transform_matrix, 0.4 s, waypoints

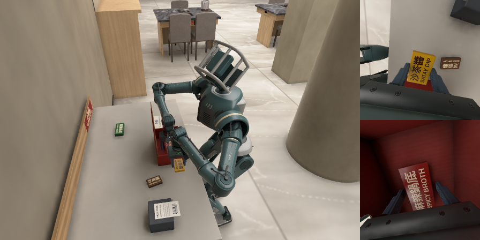R 341 -9 797, -1 0 -100, 100 0 -1, 78. L 329 238 906, 1 -1 -100, 100 -2 1, 51. Base. Camera 479 1028 1810, -16 -78 -61, -98 20 -1
right matrix: 0.001 1.000 -0.006 0.341 1.000 -0.001 -0.004 -0.009 -0.004 -0.006 -1.000 0.797; gripper: 0.078
left matrix: 0.020 1.000 0.011 0.329 1.000 -0.020 -0.006 0.238 -0.006 0.011 -1.000 0.906; gripper: 0.051
base: 0.000 0.000 0.000

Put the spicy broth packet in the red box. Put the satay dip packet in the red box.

right matrix: 0.002 1.000 -0.008 0.341 1.000 -0.002 -0.004 -0.008 -0.004 -0.008 -1.000 0.858
left matrix: 0.020 1.000 0.011 0.330 1.000 -0.020 -0.006 0.215 -0.006 0.011 -1.000 0.906; gripper: 0.047
